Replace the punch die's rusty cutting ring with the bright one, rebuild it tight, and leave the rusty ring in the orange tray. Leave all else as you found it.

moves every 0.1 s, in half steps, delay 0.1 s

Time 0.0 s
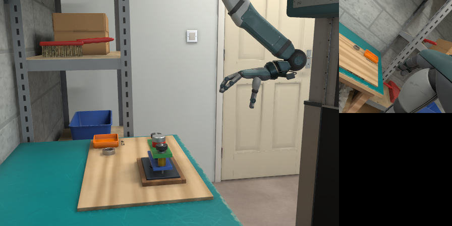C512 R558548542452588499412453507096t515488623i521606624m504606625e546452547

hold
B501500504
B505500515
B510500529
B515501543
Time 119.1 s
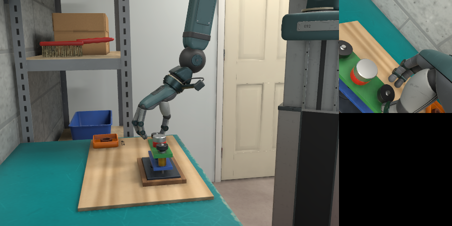C512 R487562474496600499405495469038t511517625i524571625m506571625e540427494

R542500499t505507500
R521500542499508501500t502502500
R490500560500514500500
R469502539t500499500
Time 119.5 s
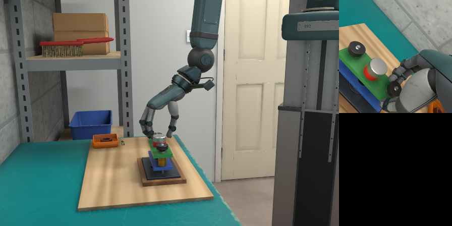C512 R491562479495600498404495472036t516523624i525575626m507573626e539425497

R459502505m500497499
R478500462500494500500
R510500440500488500500
R534498461499490501500t504504500m500501500
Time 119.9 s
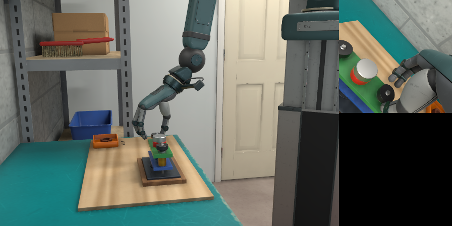C512 R487563475496600499405496470039t511517625i524571625m507570625e539427496

R542500499499498501500t504507499
R521500542500506500500t501503500
R490500560500512500500t500501500m500499500
R469502539500510500500m499493499
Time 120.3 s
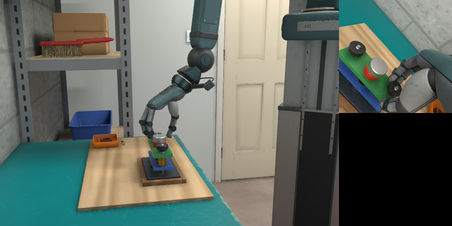C512 R491562477495600499405494471037t516523624i525574626m507576626e540425495

R459500505
R478498462500494500500m500499500
R510500440501488499500
R533500462500490500500
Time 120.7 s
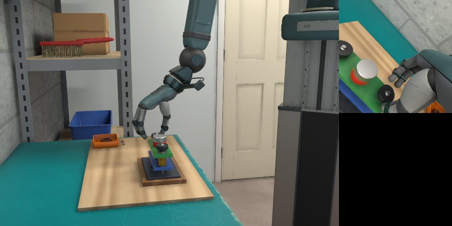C512 R487563475495600499405495470038t509517625i524571625m506570625e539427496

R539500496501494501500t506507500
R516500518511484505500t502503500
R485500522524472512500t500501500
R483502512530462517500t499499500
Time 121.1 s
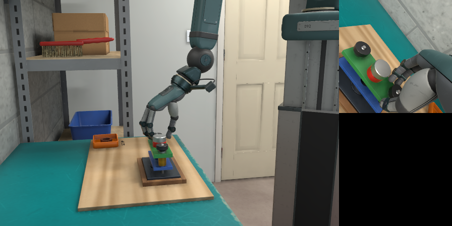C512 R490563475490599507410494456033t516524625i524571625m507572626e540426494

R497502500529458522500
R506504497529458525500
R506504497528462526500
R504502498516478515500
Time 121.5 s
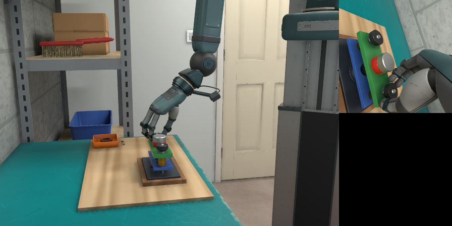C512 R489563476471593521427493432033t515523625i524571625m507571626e540427493

R501500499506492505500
hold
hold
R500500500499502499500t500506500i500495500m500494500
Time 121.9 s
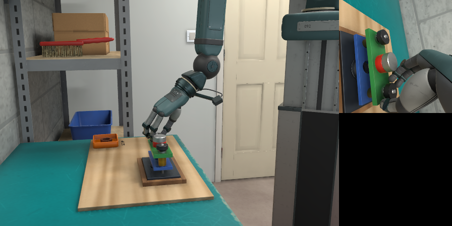C512 R489563476465591524432493427033t515523625i524571625m507571626e540429492

R499502501
Ri500495500m500494500
R500500500t500500499i500495500
Rt501508498i500497499m500496498
Rt502523493i499491497m499489495
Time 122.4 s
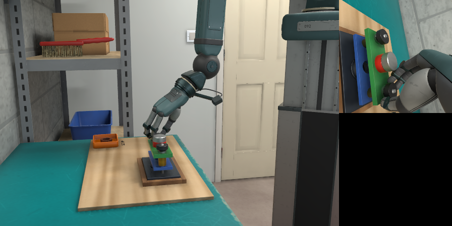C512 R489563476466591524431493428024t515526624i524565625m507565626e540429492

Rt504536486i498485494m499484492
R500500500499502499500t505539483i497483494m499482492
R497498500491512492500i497483494
R496496502483522486500
R494496503478528485500m498481491
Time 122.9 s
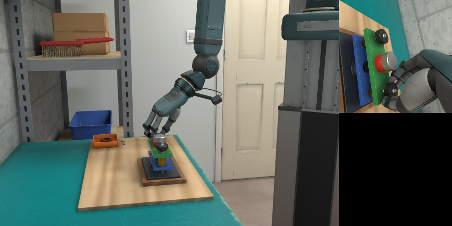C512 R489563476471593521427493433021t514528624i524564625m507565625e540428493

R494498503477530484500
R494498503478532485500
R494496503477532487500
R496496504477532489500
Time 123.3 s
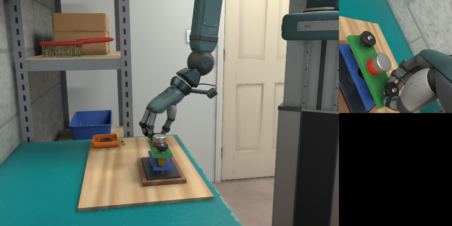C512 R489563476486599510413493452020t513529624i524564625m504564625e539427495

R496498504476532491500
R496498504476532494500t508536484i497482493m501483492
R496498504476532494500
R497498503474532495500
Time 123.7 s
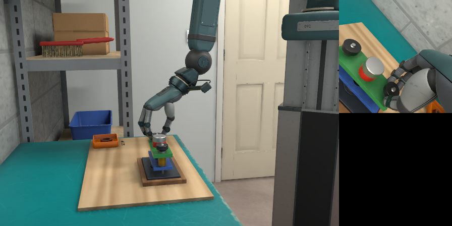C512 R489563476493600497404492472020t512529624i524565625m504564624e539427496

R499498504474532498500
R499500504473530499500
R499500504473530499500
R500500506472530501500
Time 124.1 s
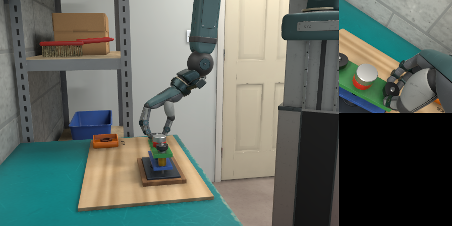C512 R489563477493597477400492499020t512529624i525564625m504563624e538429497

R500502506473528502500t509537484i496481493m501484494
R500502503483516501500
R499500501493506502500
hold
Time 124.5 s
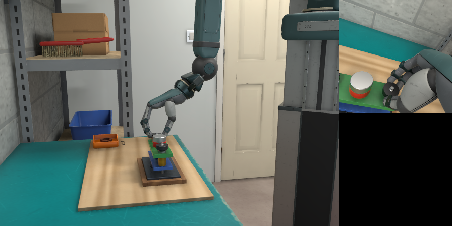C512 R489563477488593464402493516021t513529624i524565625m505563624e537430498

hold
R497500497510490498500t507529489i498485495m500488496
R497500494520480499500t502510498i499495499m500496499
R497498494523476499500t499499500i500501500m500501500
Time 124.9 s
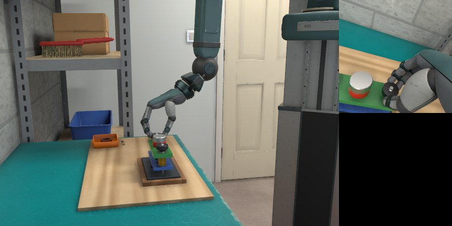C512 R489563477489594466401493513021t514528624i523565625m506563624e538430498

R498498493524474501500t499497500i500503500m500503500
R500500492530466503500t499496499i500505500m500506500
R500500492537456507500t500496500i500505500m500507501
R501500493538452509500t501497500i500502500m501506501
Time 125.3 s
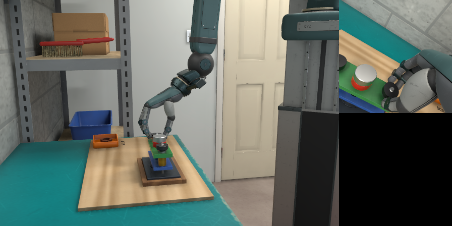C512 R489563477493599487401491486030t513524624i523569626m506567624e539428496

R503500491538452509500t502500500m501502501
R504500493537452516500
R505500494535452522500t501501500m500499500
R507502496536454523500
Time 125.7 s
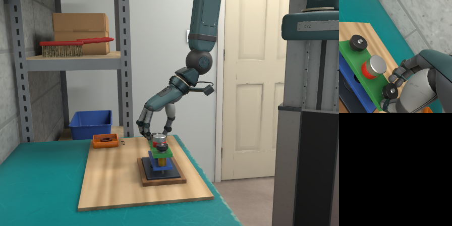C512 R489563476485598509412491453033t515523624i523571626m506571625e539427494

R506502497533458523500
R503502497522474515500
hold
R501500499
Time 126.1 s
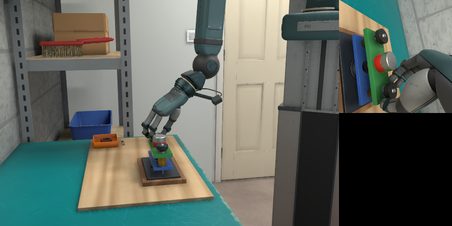C512 R489563476466591524431493428033t515523624i523571626m506571625e540429492

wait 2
R500500500
R500500500500500500500t500505500i500494500m500495500
hold
Ri500494500m500495500
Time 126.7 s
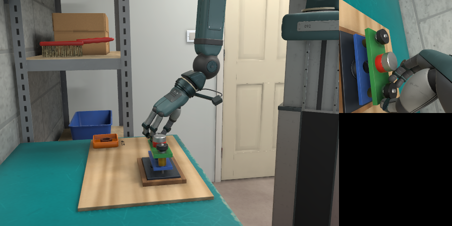C512 R489563476465591524431493428031t515524624i523569626m506570625e540429492

Rt500499500i500499500m500495500
Rt501507499i500495499m500497499
Rt502522493i499489496m500491496
Rt504535486i498482494m499485493
Rt505537484i497481493m499483492
Rt505537484i497481493m499482492
hold
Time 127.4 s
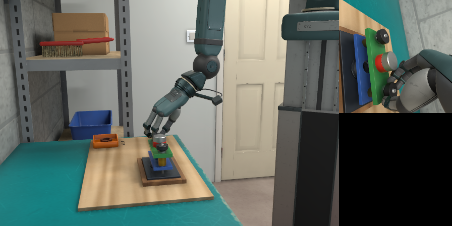C512 R489563476466591524431493428021t514528624i524564625m506565625e540429492

R500498500496506496500
R499498501488516489500i496481493
R496498502483522486500
R496498502481526485500
